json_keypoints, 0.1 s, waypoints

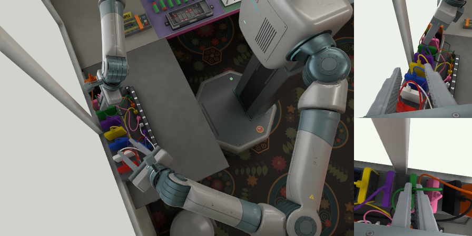R 723 -62 207, 41 -1 -91, -2 -100 0, 7. L 687 166 327, 34 -75 -57, -91 -41 0, 43. Base. Camera 609 388 1226, -12 -27 -96, -91 42 0
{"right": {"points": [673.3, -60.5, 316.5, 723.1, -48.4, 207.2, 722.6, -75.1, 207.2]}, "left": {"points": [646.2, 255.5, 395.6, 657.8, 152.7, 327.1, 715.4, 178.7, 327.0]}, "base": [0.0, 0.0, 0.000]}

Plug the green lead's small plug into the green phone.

{"right": {"points": [672.2, -61.0, 308.4, 722.3, -51.7, 199.2, 722.0, -71.7, 199.3]}, "left": {"points": [646.3, 255.5, 395.5, 657.9, 152.7, 327.0, 715.4, 178.7, 326.9]}, "base": [-0.4, 0.6, 0.000]}
